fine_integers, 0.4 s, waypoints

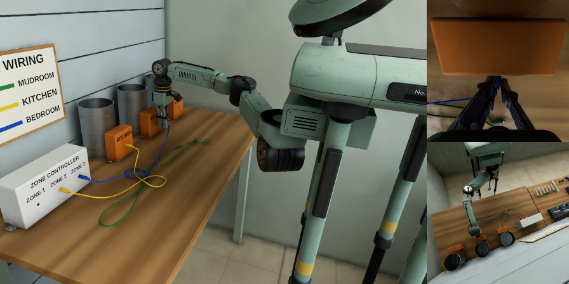R 775 -344 901, 0 0 -100, 0 -100 0, 10. Base. Camera 157 811 1432, 28 -86 -43, -94 -33 5
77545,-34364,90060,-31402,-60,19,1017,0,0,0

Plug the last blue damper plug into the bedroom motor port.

78741,-34364,90069,-31418,-57,-10,0,9,0,-1
